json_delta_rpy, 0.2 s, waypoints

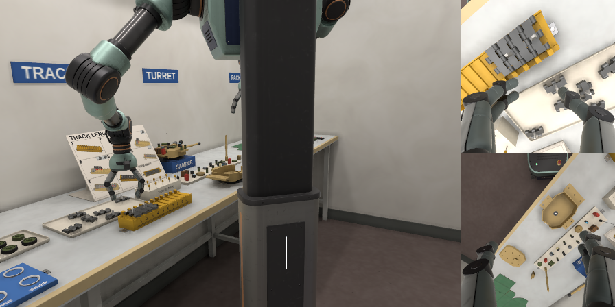R 608 -125 338, 0 0 -100, 0 100 0, 126, tips 0 -75 146, 12 74 147, -12 74 147. L 241 425 88, -2 0 -100, -19 98 0, 63, tips 0 41 146, 12 -39 147, -12 -39 147. Base. Camera -902 309 441, 96 -22 -20, -23 -97 -3

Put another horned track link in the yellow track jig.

{"right": {"position": {"x": -0.5, "y": -0.8, "z": 0.0}, "rotation": {"roll": 0.1, "pitch": -0.1, "yaw": 0.0}}, "left": {"position": {"x": 9.3, "y": 36.7, "z": -8.2}, "rotation": {"roll": 0.0, "pitch": -0.9, "yaw": 24.5}, "thumb": {"thumb_x": 0.0, "thumb_y": -0.1, "thumb_z": 0.4}, "index": {"index_x": 0.0, "index_y": 0.1, "index_z": 0.1}, "middle": {"middle_x": 0.0, "middle_y": 0.1, "middle_z": 0.1}}, "base": {"forward": 0.0, "left": -0.1, "turn_left": 0.0}}
